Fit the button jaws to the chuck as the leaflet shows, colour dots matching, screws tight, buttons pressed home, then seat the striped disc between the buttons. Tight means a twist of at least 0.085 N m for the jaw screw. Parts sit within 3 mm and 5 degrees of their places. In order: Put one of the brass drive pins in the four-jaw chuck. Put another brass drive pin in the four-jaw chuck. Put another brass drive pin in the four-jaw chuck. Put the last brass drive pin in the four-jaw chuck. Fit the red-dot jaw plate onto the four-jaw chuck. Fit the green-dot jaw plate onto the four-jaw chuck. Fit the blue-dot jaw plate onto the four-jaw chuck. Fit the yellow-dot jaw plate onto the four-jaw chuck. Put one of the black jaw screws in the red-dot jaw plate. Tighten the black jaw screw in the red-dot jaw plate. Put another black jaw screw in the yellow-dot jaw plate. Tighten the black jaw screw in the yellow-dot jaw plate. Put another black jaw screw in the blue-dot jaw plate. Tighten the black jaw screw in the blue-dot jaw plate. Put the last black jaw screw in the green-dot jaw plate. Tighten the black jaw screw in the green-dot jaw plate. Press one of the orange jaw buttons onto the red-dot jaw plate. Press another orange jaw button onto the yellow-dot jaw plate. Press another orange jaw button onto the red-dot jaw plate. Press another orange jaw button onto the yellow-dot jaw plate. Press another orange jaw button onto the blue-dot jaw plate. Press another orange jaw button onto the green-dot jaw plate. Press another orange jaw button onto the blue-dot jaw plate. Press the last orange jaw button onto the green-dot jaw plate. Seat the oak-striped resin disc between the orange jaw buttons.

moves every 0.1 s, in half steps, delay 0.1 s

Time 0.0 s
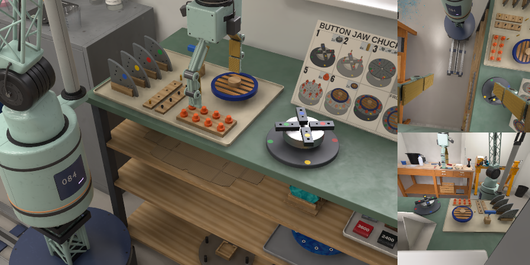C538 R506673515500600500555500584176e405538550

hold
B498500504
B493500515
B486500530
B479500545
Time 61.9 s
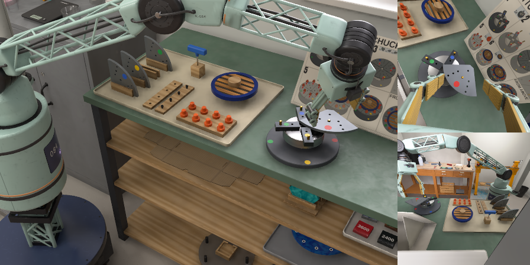C538 R593718548505590543592479534125e476628545

R502498512478466491500
R501498510478466493500
R499496511478466493500
R499498511481464494500
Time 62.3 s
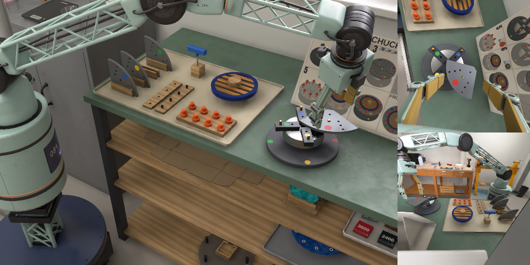C538 R593718550503595530579479558125e477625552

R500498513481464494500
R500500513480464496500
R500500513480464496500
R499498511480464498500
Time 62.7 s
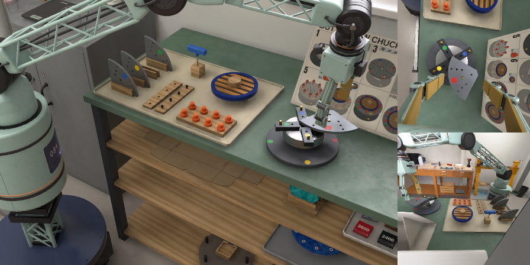C538 R593717552501598519560484579125e477622559

R499498511482466498500
R501498510482468498500
R500504506485472499500
R501514508487478500500
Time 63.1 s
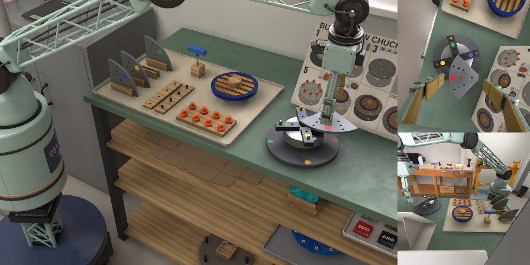C538 R593717554500600507538494592125e477620566

R499538504492486501500
R499552503496492499500
R500552500
R501538502
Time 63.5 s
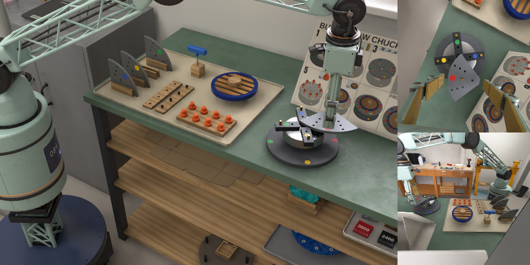C538 R593724555500600501527499596125e478620569

R501516502
R500504500
hold
hold
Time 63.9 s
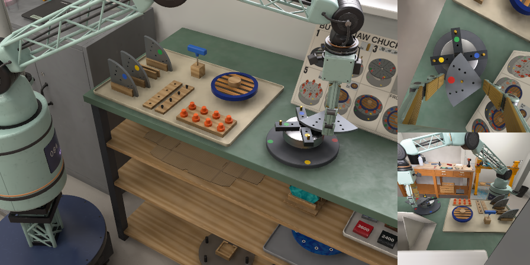C538 R593729556500600500526500596125e478621569

R500500500500500500480
hold
hold
hold
hold
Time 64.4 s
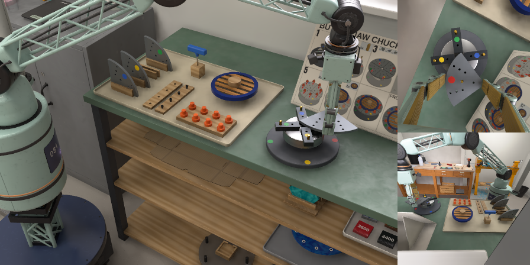C538 R593728555500600500526500596113e478621569

hold
hold
R500500500498494501500
R500500500498484501500
R498500501500474500500
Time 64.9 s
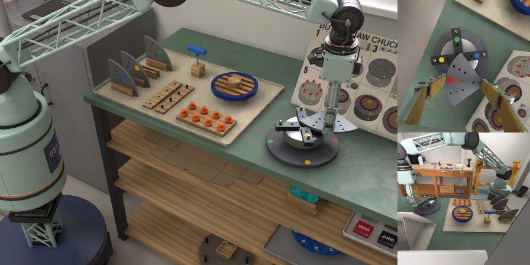C538 R593728555500600500525500597112e478621570

R498500501500468500500
R498500501500464500500
R500500500500464500500
R498500501500462500500
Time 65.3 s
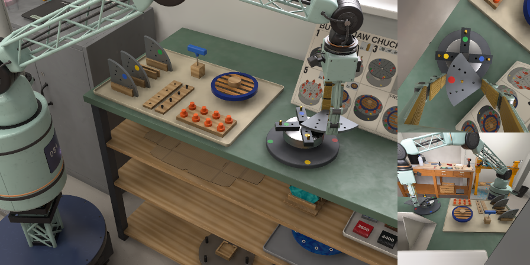C538 R593728555500600500504500600112e478621570

R500500500500462500500
R498500501500462500500
R499500498500462500500
R497500499500462500500
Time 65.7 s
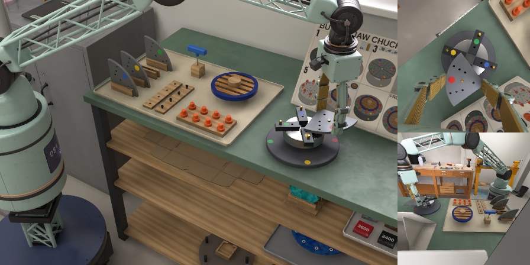C538 R593728556500600500476500597112e478620570

R499500498500462500500
R498500501498462501500
R500500500498462501500
R498500501500462500500
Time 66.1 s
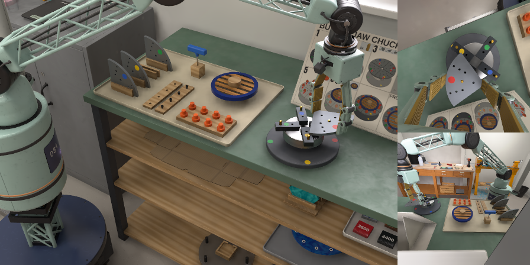C538 R592728555500600500450500587112e478620569

R497500499500464500500
R499500498500464500500
R499500498500462500500
R499500498500462500500
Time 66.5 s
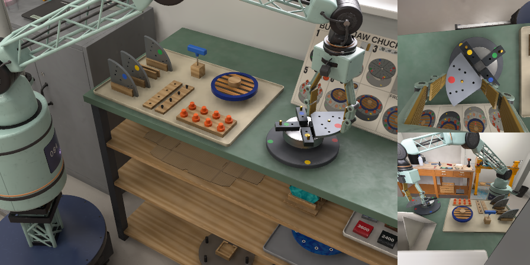C538 R592728555500600500429500570112e478620569

R499500498499462498500
R499500498499462498500
R499500498500462500500
R499500498500462500500
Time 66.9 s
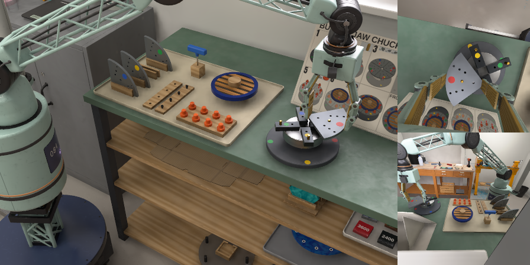C538 R592728555500600500412500548112e477620569

R499500498500462500500
R499500498499464498500
R502500499500466500500
R501500497500470500500
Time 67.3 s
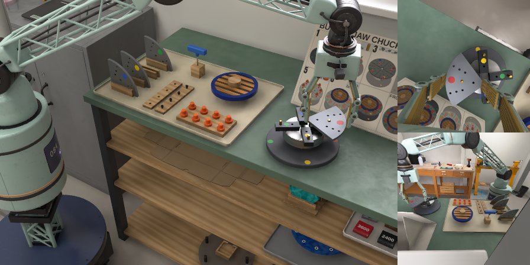C538 R592728555500600500403500522112e477620569

R501500497500474500500
R500500500499482498500
R500500500499488498500
hold
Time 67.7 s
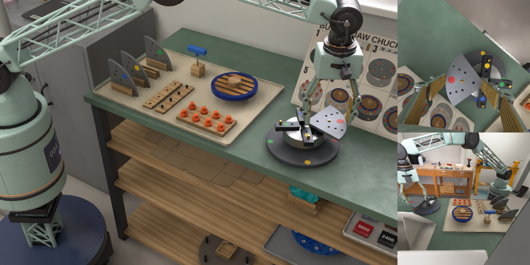C538 R592728554500600500400500504112e477620569

R502500499500498500500
R502500499
hold
R500500500500500500500
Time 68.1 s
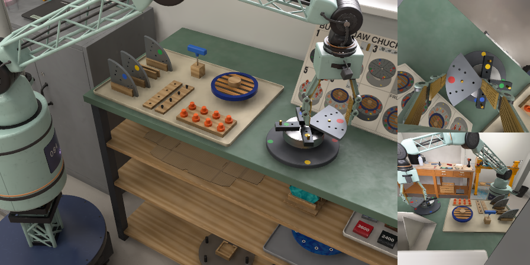C538 R592728554499600500400499501112e477620569

hold
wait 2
R500500500500500500510
hold
hold
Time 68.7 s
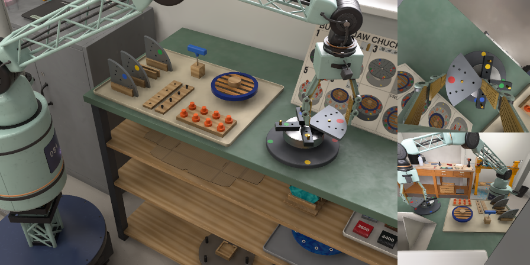C538 R592728554499600500400499501112e477620569

hold
hold
R500490500
R500478500
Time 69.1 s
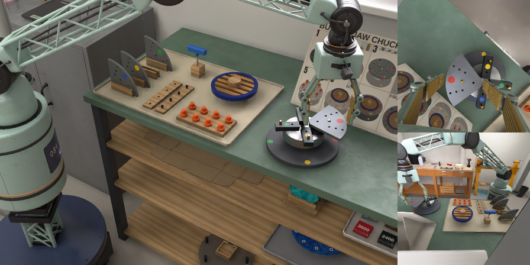C538 R592728554499600500400499501123e477620569

R500474500
R500478500
R502490499500500500500
hold
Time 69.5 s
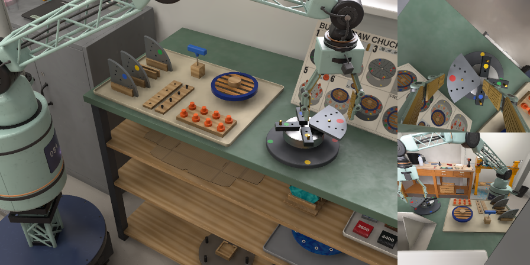C538 R592724554500600500400500501123e477618569

hold
hold
R497478503500500500460
R492458507500498500460
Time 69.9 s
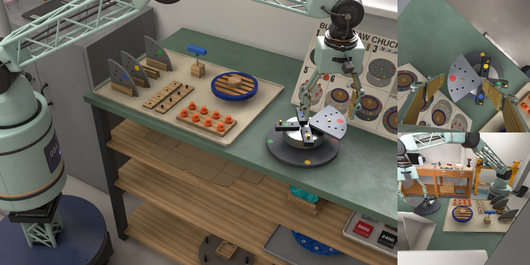C538 R592723554500600500400500501123e477619569

R476446521503496501460
R459454540505492502460
R436472560508488504460
R422486574510484505460
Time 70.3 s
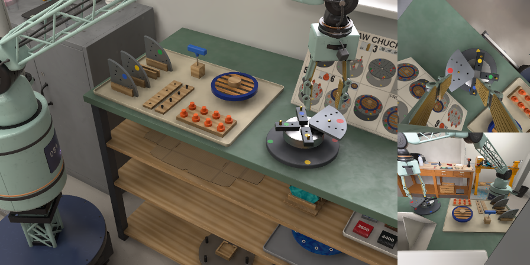C538 R586714560499600502400499497072e472610571

R415498578511482507460
R414498581511482509473
R412496581511482509500
R412498581511482509500
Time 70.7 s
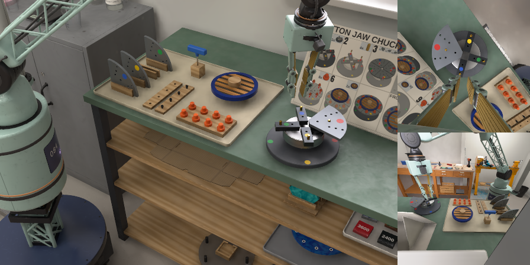C538 R568714576496600508401497484024e461594577

R414498581514482510500
R414498582514482510500
R414498581514482510500
R414498581512482511500
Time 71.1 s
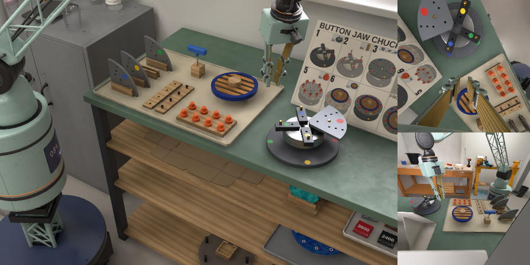C538 R550713592491598515404495472024e452582583

R414500581512482511500
R414500582512482511500
R412498581514482510500
R414498582514482510500
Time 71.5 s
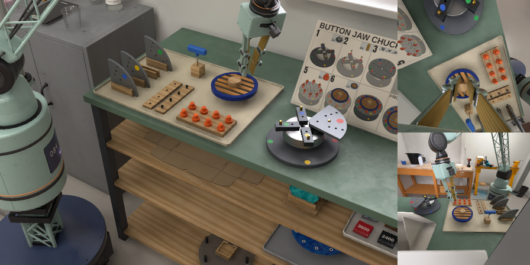C538 R532713608484597520409494459024e444574589

R414498581514482510500
R414498581513482508500
R414500581511482509500
R414498582512480511500
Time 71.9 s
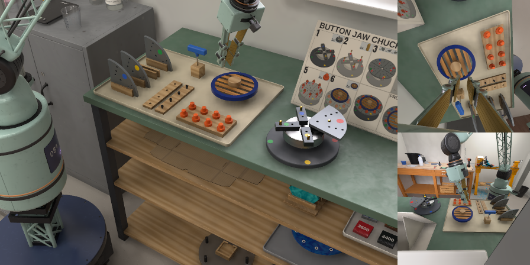C538 R514713624478594525415494448024e436568595

R416500582512480511500
R415498580514482510500
R412498581513482508500
R414500581513482508500
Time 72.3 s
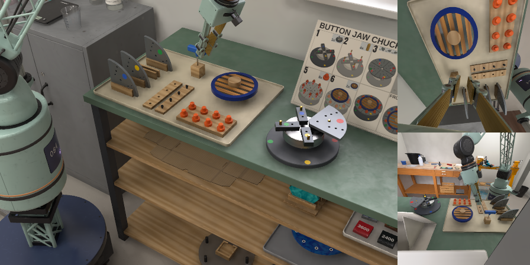C538 R496713641470591528423494437024e430564602

R414498582513482508500
R416498582514482510500
R414498582514482510500
R414500581513482508500
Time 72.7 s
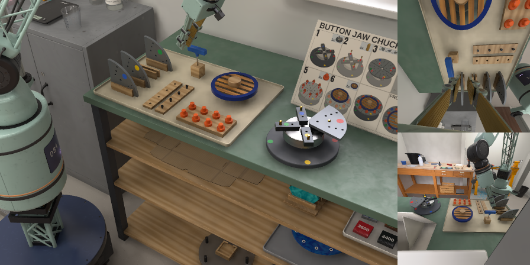C538 R478713657463588530432496427024e424560609

R414500581513482508500
R417504579511484509500
R422526574511488507500
R427548563508490506500
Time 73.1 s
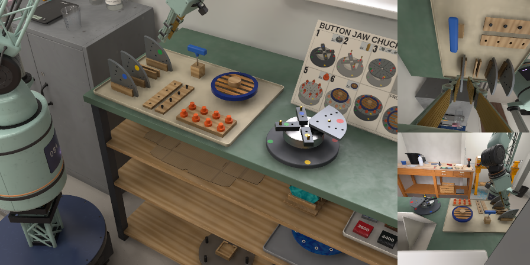C538 R460713673455584531441499419024e419559617

R440564548
R457564534
R473550520
R484534514
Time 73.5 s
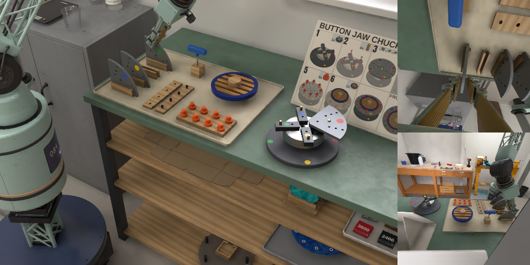C538 R448725682453582531444499417024e421562626

R492516507
hold
hold
hold
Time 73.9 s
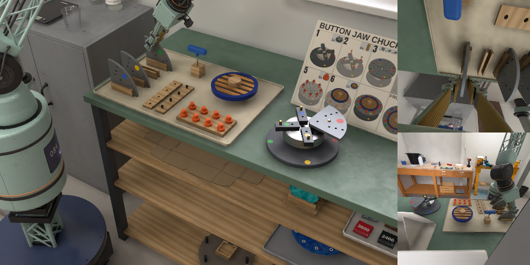C538 R446729683453582532444500417024e423564628

R501500502500500500476
hold
hold
hold
hold
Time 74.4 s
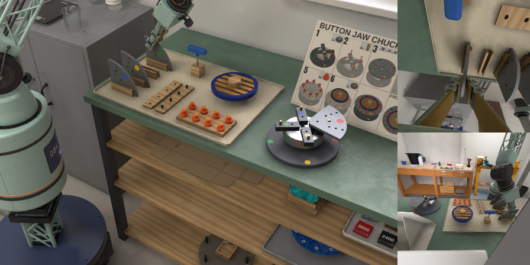C538 R446729683453582532444500417009e423564628

hold
R500498500
R500480500
R500456500
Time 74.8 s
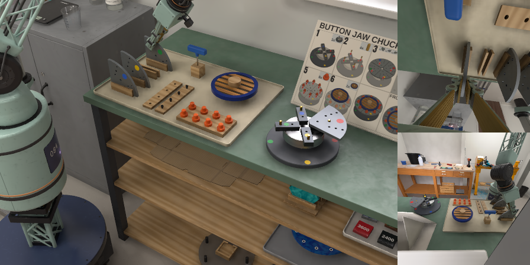C538 R446728683453582532444500417009e423564628

R501430497500502500500
R502420495501502502500
R507432489502508506500
R513454483503514509500
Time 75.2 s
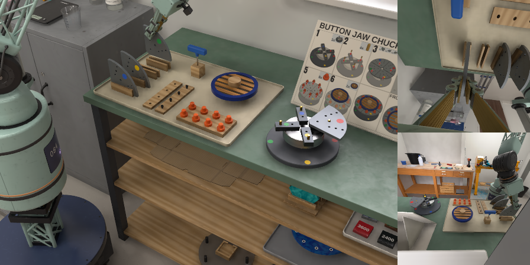C538 R447715682453582532443500418009e415558624

R521478474505524515500
R528494465506532517500
R530502458505536520500
R529502456505536520500
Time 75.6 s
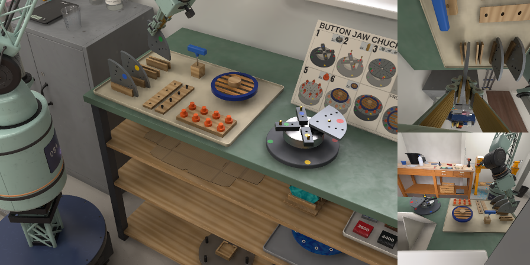C538 R451711677453576544429496430009e416557617

R528502459504534518500
R528502459503534516500
R530502458504534518500
R532502457504536518500
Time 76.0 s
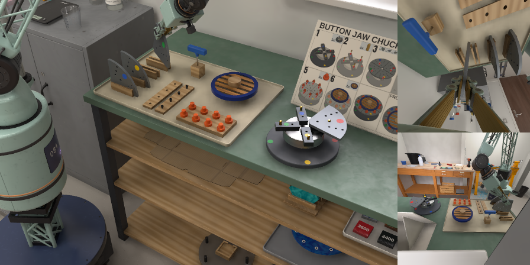C538 R457711668456569558414487450009e423559607

R532502457505534520500
R530500458505534520500
R532502457507534519500
R530502458507534519500
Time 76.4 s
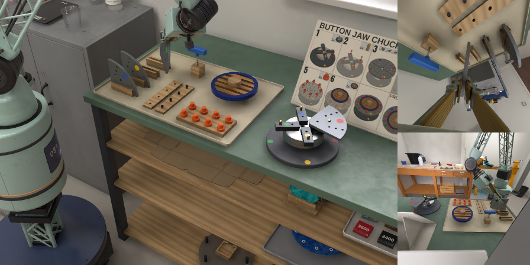C538 R464712660463560571407476472009e429562596

R529502456507534519500
R531500455508534518500
R531502455508534518500
R533502455509534520500
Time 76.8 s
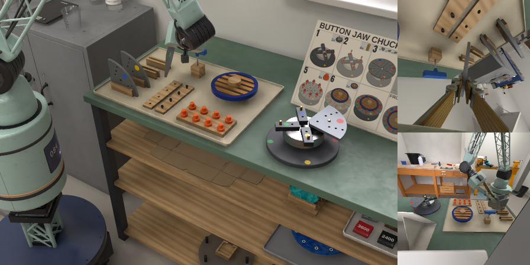C538 R471712651475552582407465493009e433565585

R533502455509534520500
R532502453509534520500
R532502453511534519500
R534502452511534519500
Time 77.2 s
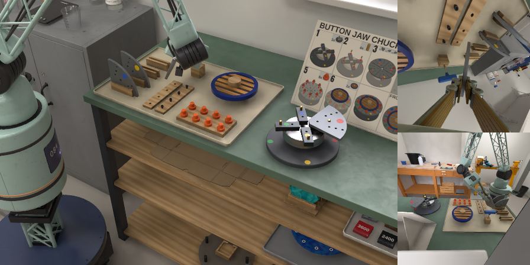C538 R478713642489543590413452512009e437569574

R534502452513534519500
R534502452513534519500
R536502450513534519500
R536502450513532519500
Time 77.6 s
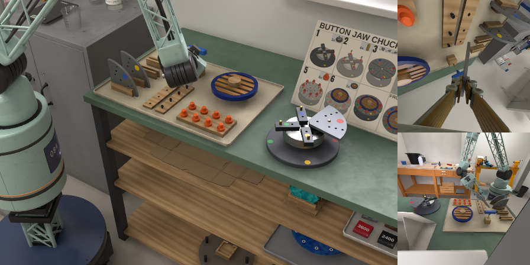C538 R485713632506534594426439527009e440573564

R537502449513534519500
R539502446515534518500
R538502445514534516500
R540502444514534516500
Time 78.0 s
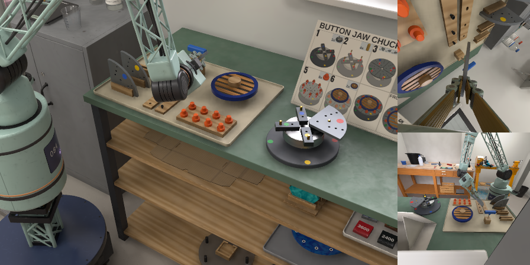C538 R493714621524527593442427537009e441577554

R540502444516534516500
R541502441516534516500
R544504438516534516500
R544502438518534515500
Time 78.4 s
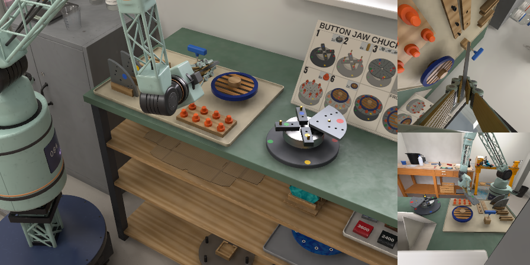C538 R502714609543522588461417540009e442580545

R547502435518536515500
R547504433517536513500
R548504431518536511500
R552502429518536511500
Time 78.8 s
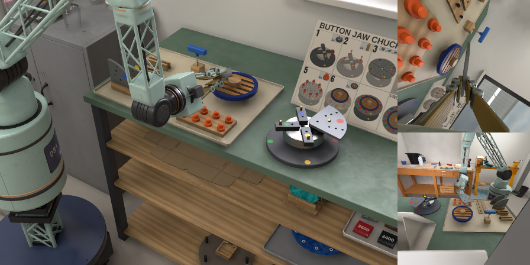C538 R511715596561517577479409537009e443584539

R553502427518536511500
R554504424520536508500
R557504419519538506500
R559504418518538504500
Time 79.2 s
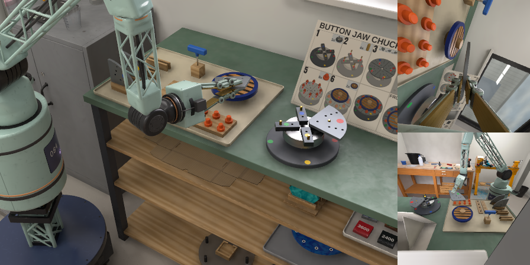C538 R523716581577512562493404528009e445587535

R560502416520538504500
R563504413520540502500
R564504410521538499500
R564504410518538498500
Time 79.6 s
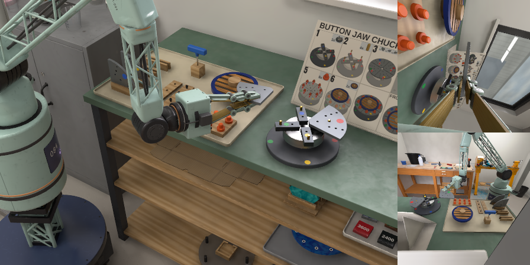C538 R535717563590507542501401515009e448592532

R560506416518536496500
R552508429515532495500
R539526446511524494500
R526542466507516496500
